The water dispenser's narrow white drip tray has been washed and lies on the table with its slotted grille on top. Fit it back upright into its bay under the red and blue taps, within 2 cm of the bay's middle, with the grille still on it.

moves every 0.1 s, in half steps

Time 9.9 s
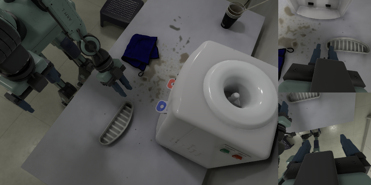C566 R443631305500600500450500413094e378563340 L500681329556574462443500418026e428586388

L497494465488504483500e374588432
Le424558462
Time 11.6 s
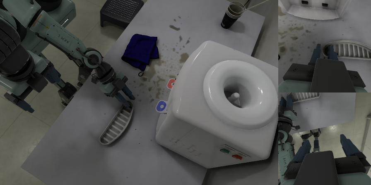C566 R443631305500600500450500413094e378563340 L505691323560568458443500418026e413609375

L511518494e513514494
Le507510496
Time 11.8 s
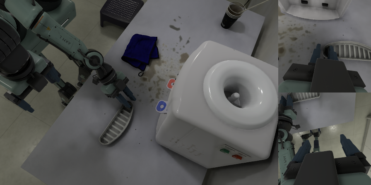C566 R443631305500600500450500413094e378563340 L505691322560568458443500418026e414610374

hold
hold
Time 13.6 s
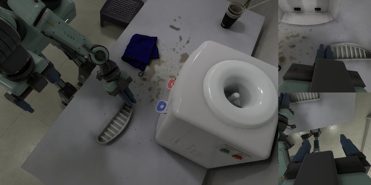C566 R443631305500600500450500413094e378563340 L506687320552568449430500429009e417608375

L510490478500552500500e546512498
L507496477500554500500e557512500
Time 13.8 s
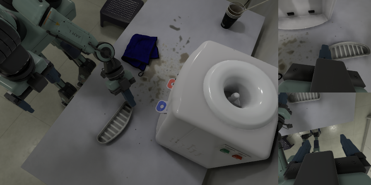C566 R443631305500600500450500413094e378563340 L507686318545568442421500439000e420609374

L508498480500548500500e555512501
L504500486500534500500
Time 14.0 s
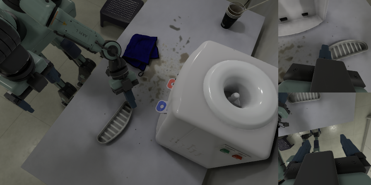C566 R443631305500600500450500413094e378563340 L508686317538568438415500447000e424610374

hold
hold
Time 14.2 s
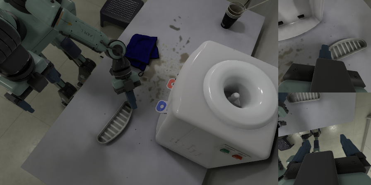C566 R443631305500600500450500413094e378563340 L508686316532568434410500457000e426611375

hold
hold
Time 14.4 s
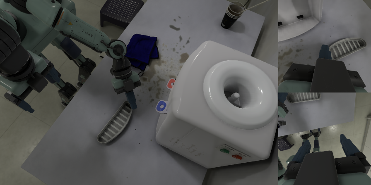C566 R443631305500600500450500413094e378563340 L508686316531568434410500457000e427611375

L500500500500500500526
L497498503500496500500
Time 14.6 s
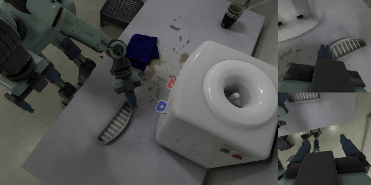C566 R443631305500600500450500413094e378563340 L508686316531568434410500457019e427611375

L494494508500490500500
L487488517500478500500
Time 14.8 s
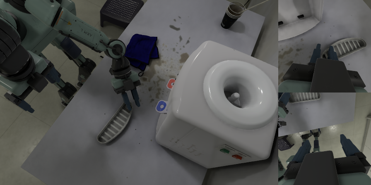C566 R443631305500600500450500413094e378563340 L508686316533568435411500455026e426610375

L481482525500466500500
L475476532500456500500
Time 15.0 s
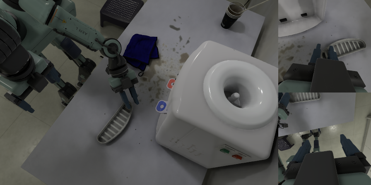C566 R443631305500600500450500413094e378563340 L506684318538568438415500448026e422609375

L472474537500452500500e423466511
L471474539500450500500
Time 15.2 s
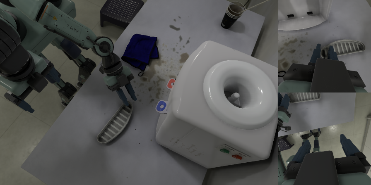C566 R443631305500600500450500413094e378563340 L504682321546568443422500437026e417606376

L473476539500454500500
L477480531500462500500
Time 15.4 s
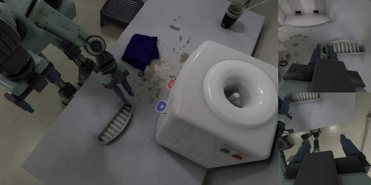C566 R443631305500600500450500413094e378563340 L502680324553568449431500428026e412603377

L482486523500472500500
L490492514500482500500
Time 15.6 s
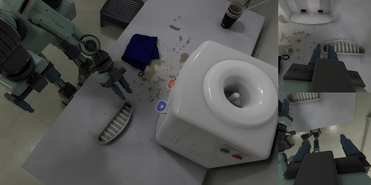C566 R443631305500600500450500413094e378563340 L501679325556568453435500424026e409600378

hold
hold
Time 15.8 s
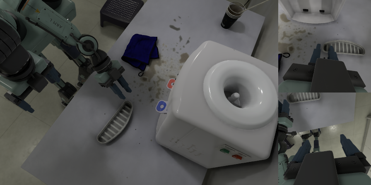C566 R443631305500600500450500413094e378563340 L500679326557568455438500421026e409599379

hold
hold
L502508499
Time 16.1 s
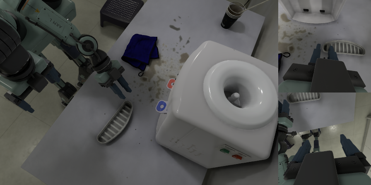C566 R443631305500600500450500413094e378563340 L500679326558568455438500421026e409599379

L503518497
L507534496
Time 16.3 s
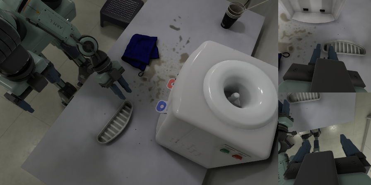C566 R443631305500600500450500413094e378563340 L500680326558568455438500421026e409599379

L510544492
L513554489e504558475
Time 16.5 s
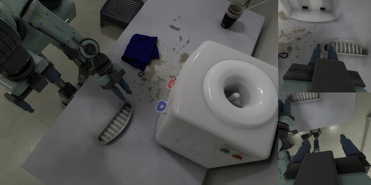C566 R443631305500600500450500413094e378563340 L501684325558568455438500421026e409602377

L518556485e509560476
L520550483e515554480
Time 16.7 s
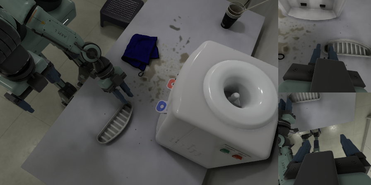C566 R443631305500600500450500413094e378563340 L502688324558568455438500421026e410607375

L520540485
L516528486
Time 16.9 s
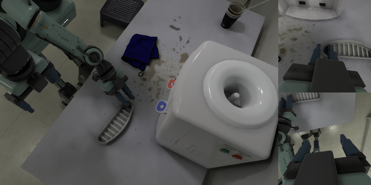C566 R443631305500600500450500413094e378563340 L504690323558568455438500421026e411610374

L512522492
hold
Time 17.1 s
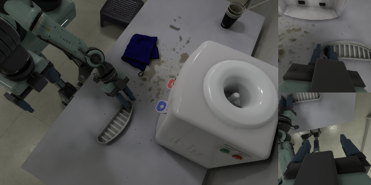C566 R443631305500600500450500413094e378563340 L505691322558568455438500421026e412612374

hold
hold
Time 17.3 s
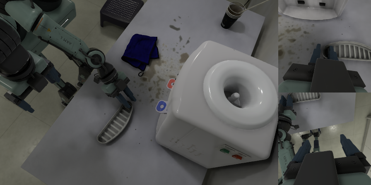C566 R443631305500600500450500413094e378563340 L505692322558568454438499421026e413612373

hold
hold
L500506500502500499474
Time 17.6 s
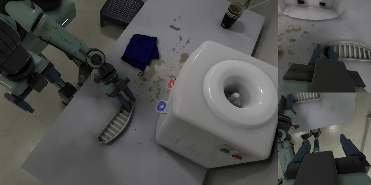C566 R443631305500600500450500413094e378563340 L505692322558568454438499421026e413612373

hold
hold
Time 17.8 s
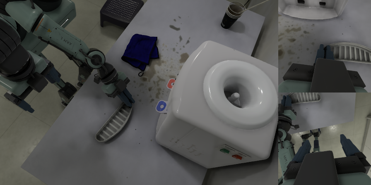C566 R443631305500600500450500413094e378563340 L505692322558568455438500421008e413613373

L500504500
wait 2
L500498500
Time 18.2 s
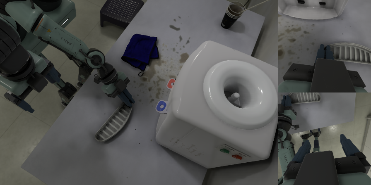C566 R443631305500600500450500413094e378563340 L505692322558568455439500421008e413613373

L500492500500502500500
L501482496500508500500
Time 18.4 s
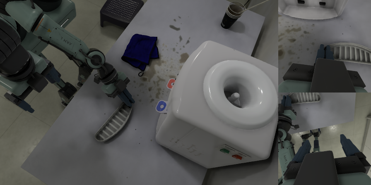C566 R443631305500600500450500413094e378563340 L505692322558568455438500421008e413612373

L504470492500518500500
L506464485500530500500
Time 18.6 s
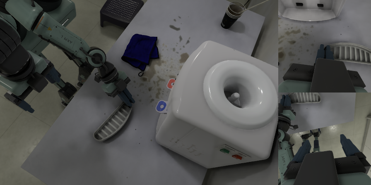C566 R443631305500600500450500413094e378563340 L506690321556568452435501424008e413611374

L510466484498538501500e523494501
L510476480498546501500e535504499
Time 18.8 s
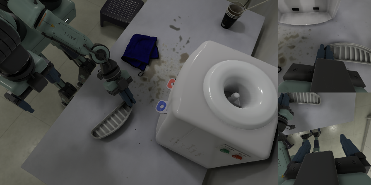C566 R443631305500600500450500413094e378563340 L506687320550568447427500431008e415610374

L510484478498550501500e546510498
L510492478500554500500e557512500
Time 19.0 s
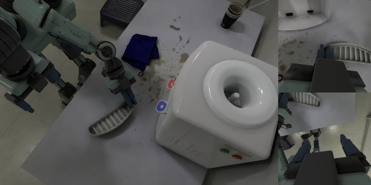C566 R443631305500600500450500413094e378563340 L507686318543568441419500442008e418611374

L508496479500554500500e566512501
L508500479500556500500e571514504
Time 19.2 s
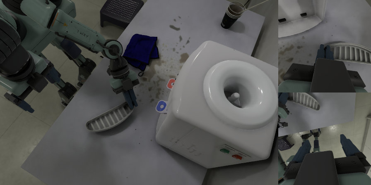C566 R443631305500600500450500413094e378563340 L508686317534568435411500454008e423612374

L508500480500554500500e576516506
L508500480498554501500e579518510
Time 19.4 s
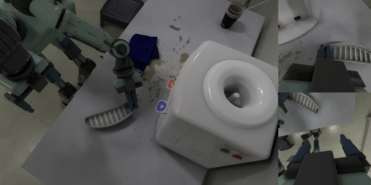C566 R443631305500600500450500413094e378563340 L508686315527568432407501464008e428613374

L508500480498554501500e582522513
L509502482498554501500e585528514
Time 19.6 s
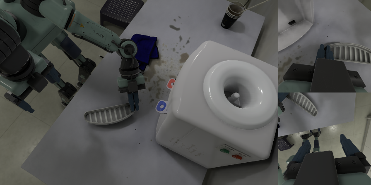C566 R443631305500600500450500413094e378563340 L509686314517568429403500477008e434614375

L509506482500554500500
L508514485500552500500
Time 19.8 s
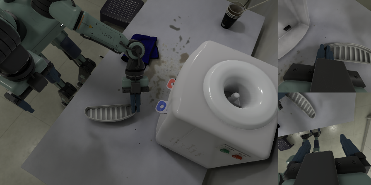C566 R443631305500600500450500413094e378563340 L510687312504568427400501495008e440617376

L506522485500548500500
L505526490501540502500
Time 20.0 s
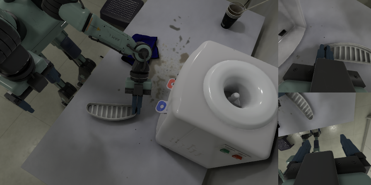C566 R443631305500600500450500413094e378563340 L510688311495568427400501508008e446620378

L504528492501530502500
L503526497500520500500
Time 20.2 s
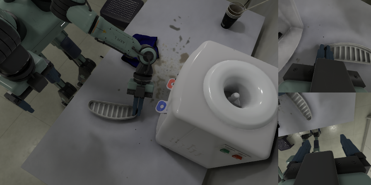C566 R443631305500600500450500413094e378563340 L510690310489568428401500515008e452623379

L501520497
hold
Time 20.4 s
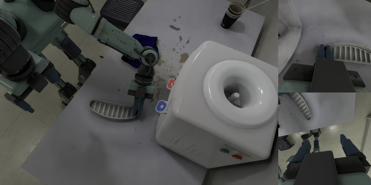C566 R443631305500600500450500413094e378563340 L511692310486568428402501519008e454626380

hold
hold
hold
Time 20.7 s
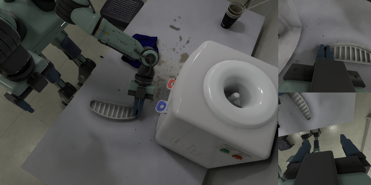C566 R443631305500600500450500413094e378563340 L511692310486568428402500519008e454626380

L500502500500500500519
hold
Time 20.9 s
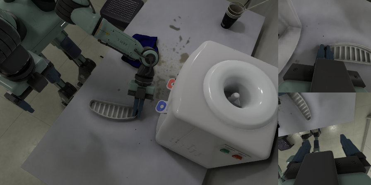C566 R443631305500600500450500413094e378563340 L511692310486568428402500519022e454626380

hold
L500500500
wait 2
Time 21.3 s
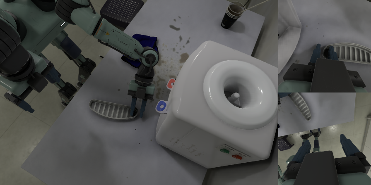C566 R443631305500600500450500413094e378563340 L510692310486568428402500519027e454626380

R506504500501496497460 L501496504
R513510500501492496460 L501490510
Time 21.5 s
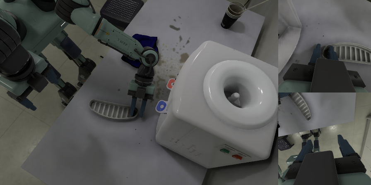C566 R444631305500600500451500413064e378563340 L511692310486568428402500519027e454626380

R527520499501486489460 L504480520
R540530499501480485472 L508472531
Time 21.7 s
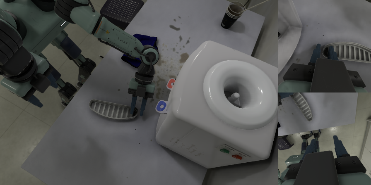C566 R446633305503600501454502411054e379563340 L511691312486568428402500519027e454625380

R554542499503472478500 L518458547500498500500
R565550499504464473500 L526448561500494500500
